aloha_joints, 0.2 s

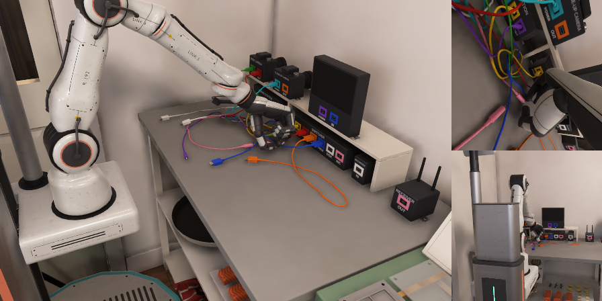R joints -6 15 118 -78 20 46, 669 -18 865, 10 -43 -90, 98 21 1, 4, tips 24 48 154, 26 85 157, 8 61 105, -14 57 94, -30 56 85. Torso joints 436. Base. Camera 55 -946 1504, 36 78 -51, 91 -42 -1
[-0.098, 0.264, 2.052, -1.365, 0.343, 0.808, 0.03, 0.024, 0.048, 0.154, 0.026, 0.085, 0.157, 0.008, 0.061, 0.105, -0.014, 0.057, 0.094, -0.030, 0.056, 0.085, 0.436, 0.000, 0.000, 0.000]

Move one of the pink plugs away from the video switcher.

[-0.127, 0.265, 2.058, -1.391, 0.364, 0.844, 0.03, 0.024, 0.048, 0.154, 0.025, 0.085, 0.157, 0.008, 0.061, 0.105, -0.014, 0.057, 0.094, -0.030, 0.056, 0.085, 0.436, 0.000, 0.000, 0.000]
